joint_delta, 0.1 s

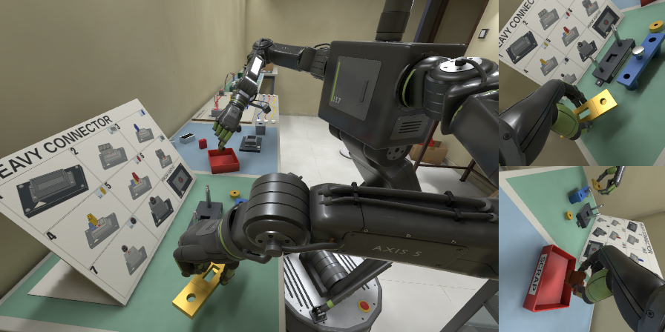R joints 104 67 -124 130 -135 33 -172, 433 -202 88, 43 -17 -88, 38 93 0, 13, tips 17 27 124, 17 66 125, 6 45 63, -10 43 56, -22 41 51. L joints 65 61 -69 90 92 -52 -26, 539 284 77, 4 0 -100, -68 73 -3, 34, tips 15 -22 124, 23 -71 125, 6 -71 125, -10 -43 56, -22 -42 51. Torso joints 387. Base. Camera 552 530 427, -26 -82 -51, -96 28 2

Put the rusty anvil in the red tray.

R486502503503480500511487t502524492i502475490m500499501r500500500l501499501 L501501500501500499501485t504464486i498519494m500518493r500501500l501500500 B500500500
